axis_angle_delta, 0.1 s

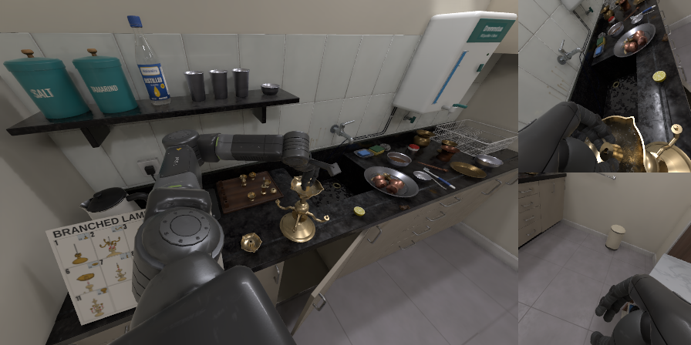R 96 -733 221, 9 32 -94, 96 -27 0, 19, tips 15 30 124, 23 64 125, 7 64 125, -10 40 66, -22 39 59. L 427 366 254, 2 4 -100, -96 -29 -3, 15, tips 16 -31 124, 25 -61 126, 5 -61 126, -10 -43 56, -22 -42 51. Base. Head 57 38. Camera 35 71 668, 43 66 -61, 84 -54 0

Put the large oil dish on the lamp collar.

right position: 0.0 0.0 0.0; rotation: -0.99 0.10 0.00 0.1; thumb: 0.0 0.0 0.0; index: 0.0 -0.1 0.0; middle: 0.0 0.0 -0.1; ring: 0.0 0.0 0.0; little: 0.0 -0.1 -0.1
left position: 0.0 0.1 -1.7; rotation: -0.93 0.29 0.22 0.2; gripper: 0.0; thumb: 0.1 -1.8 -0.6; index: -0.3 1.2 -0.5; middle: 0.0 0.8 -0.4; ring: 0.0 0.0 0.0; little: 0.0 0.0 0.0
base: 0.0 0.0 0.0
